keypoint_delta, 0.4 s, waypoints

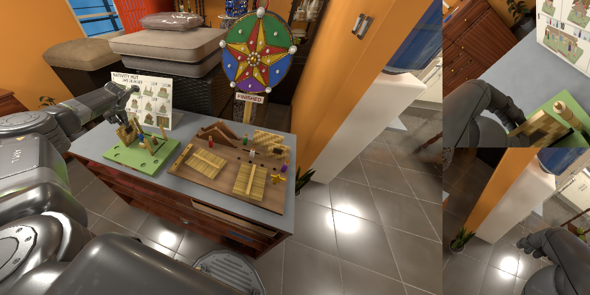R 504 147 145, 0 100 0, 50 0 87, 96, tips 15 -12 123, 21 106 124, 4 106 125, -13 107 122, -28 104 102. L -496 471 605, 1 100 0, 92 -1 -40, 3, tips 15 -36 125, 23 -55 125, 6 -53 125, -10 -43 56, -22 -41 51. Base. Head 20 46. Camera 608, 0 73 68, 100 0 0

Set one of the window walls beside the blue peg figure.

R500500500500500500500500500 L499501499501500507509500504t500485495i499506498m499509496r500500501l501501501 B500500500 E500500
